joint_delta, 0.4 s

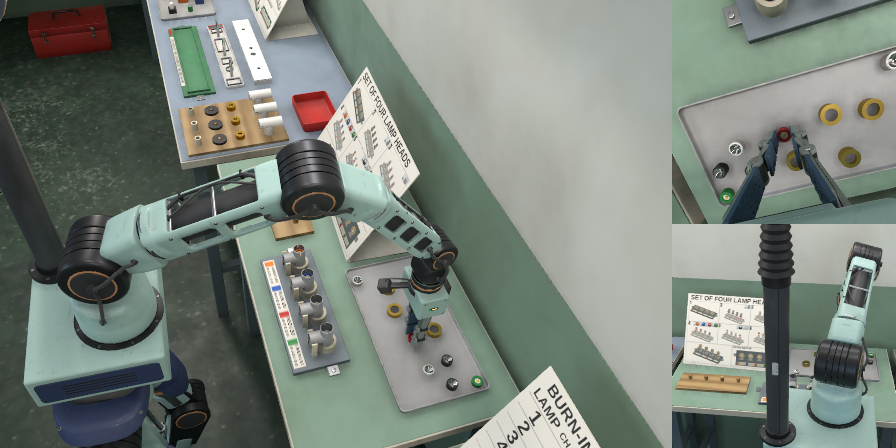R joints 10 60 13 83 -18 40 8, 598 -18 32, -1 0 -100, -4 100 0, 22. Torso joints 436. Base. Camera 203 -697 1182, 20 65 -73, 97 -25 4

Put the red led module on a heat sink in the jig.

R500466503529505505503490
